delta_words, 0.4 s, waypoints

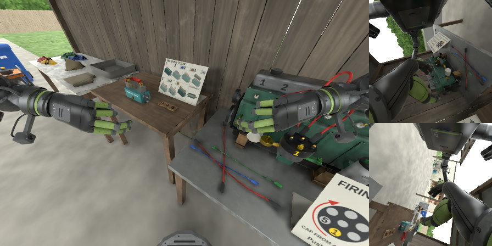R 190 227 281, -58 50 64, -74 -1 -67, 68, tips 15 5 124, 24 89 125, 7 88 125, -10 40 66, -21 39 60. L -191 231 279, 58 50 64, -74 1 67, 68, tips 15 -5 124, 24 -88 125, 6 -88 125, -10 -40 66, -21 -39 60. Base. Head 0 41. Camera 675, 0 66 75, 100 0 0

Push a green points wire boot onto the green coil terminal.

R right 2 down 1 away 1 tipaway 0 open 1t500500500i500500500m500501500r500500500l500500500 L right 2 away 1 tipaway 0 open 1t499501500i500500500m500500500r500500500l500500500 B495518542
